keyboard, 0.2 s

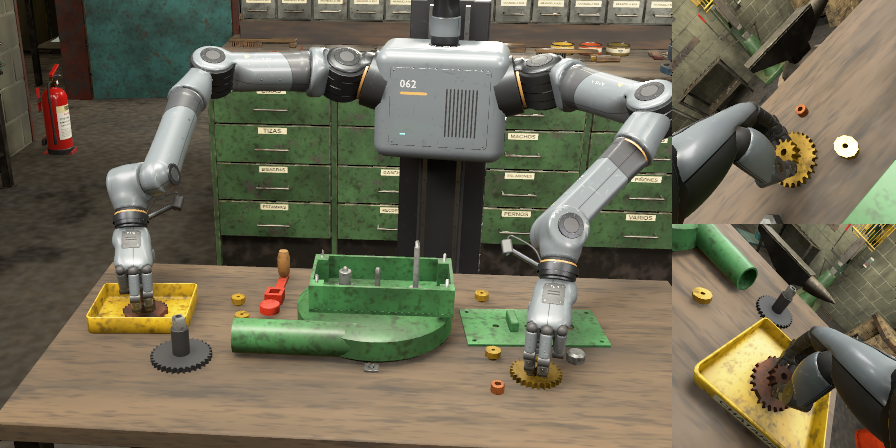R -354 731 1411, 0 100 0, 15 0 -99, 24, tips 16 27 123, 25 67 124, 6 67 125, -14 43 56. L 331 736 1207, 0 100 0, 28 0 96, 24, tips 16 -27 123, 25 -68 124, 6 -67 125, -13 -40 61. Base. Camera 763, 0 38 93, 100 0 0

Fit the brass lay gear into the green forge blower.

R> d1 f1 x14 thumb -7 -36 25 index 1 21 10 middle 0 20 12 L> r7 x15 index 0 -1 1 ring 0 0 -2
